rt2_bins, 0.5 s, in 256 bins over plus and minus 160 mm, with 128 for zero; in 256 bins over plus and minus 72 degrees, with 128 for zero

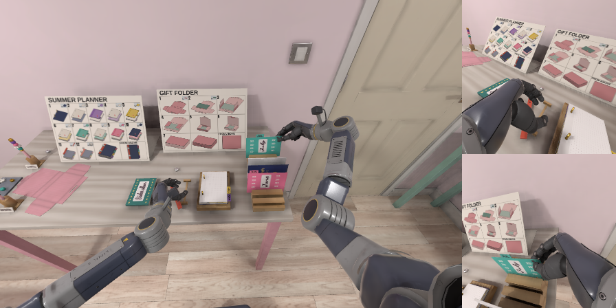R 688 -255 168, 6 76 -65, 99 -13 -6, 0, tips 15 41 124, 25 51 125, 6 52 124, -10 40 63, -21 39 57. L 533 147 83, 60 -48 -65, -70 -70 -13, 29, tips 15 -25 124, 24 -69 125, 6 -69 125, -10 -40 66, -21 -39 59. Base. Camera 115 -7 665, 71 -6 -71, -8 -100 0

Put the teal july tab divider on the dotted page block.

0 131 128 165 128 128 128 255 128 128 128 128 128 128 128 128 128 128 128 125 128 129 126 128 128 128 128 128 128 177 128 128 128 128 128 128 128 128 128 128 128 128 128 128 128 128 128 128
